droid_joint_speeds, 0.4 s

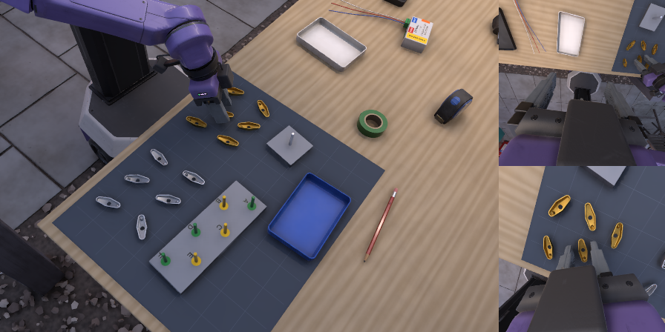R joints 122 36 50 94 -50 -62 24, 588 -152 23, 24 20 -95, 62 -78 0, 34. L joints 146 -4 17 49 35 -120 57, 573 128 290, 0 0 -100, 0 -100 0, 94. Torso joints 613. Camera 952 -532 704, -29 41 -87, 73 68 7

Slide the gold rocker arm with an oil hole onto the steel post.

[-0.01, -0.01, -0.01, 0.00, -0.01, 0.02, -0.01, 0.64, 0.00, 0.00, 0.00, 0.00, 0.00, 0.00, 0.00, 0.00, 0.000]
